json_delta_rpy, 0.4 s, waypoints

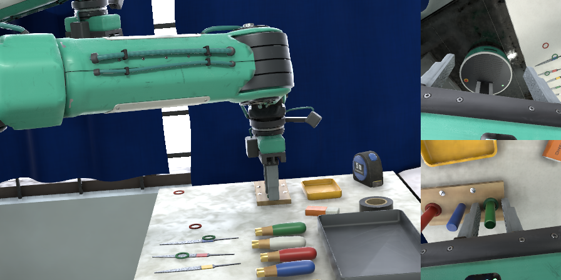R 749 -234 23, 1 1 -100, -77 -64 -1, 34. L 587 50 275, 0 0 -100, 0 -100 0, 110. Camera -387 -956 466, 77 59 -24, 59 -80 -8

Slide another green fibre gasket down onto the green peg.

{"right": {"position": {"x": 0.3, "y": -0.1, "z": 2.5}, "rotation": {"roll": 0.1, "pitch": -0.1, "yaw": 0.0}, "grip": 0.35}, "left": {"position": {"x": 0.0, "y": -0.2, "z": 0.0}}}
